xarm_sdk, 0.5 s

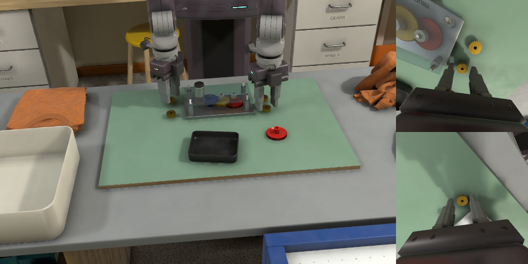R 365 -135 801, 0 0 -100, -85 53 1, 36. L 416 138 800, 0 0 -100, -37 93 0, 36. Base. Camera 1485 22 1493, -80 -6 -59, -4 100 -5
right.set_servo_cartesian([365.1, -134.6, 801.0, 179.6, 0.1, -121.8])
right.set_gripper_position(322)
left.set_servo_cartesian([416.5, 137.6, 800.3, -179.9, -0.2, -158.5])
left.set_gripper_position(325)
base.move(0.0, 0.0, 0.0)

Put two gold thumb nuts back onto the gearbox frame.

right.set_servo_cartesian([364.7, -134.3, 789.2, 179.7, -0.1, -117.9])
right.set_gripper_position(168)
left.set_servo_cartesian([415.1, 137.2, 789.0, -179.9, 0.1, -154.6])
left.set_gripper_position(172)
base.move(-0.1, 0.1, 0.0)
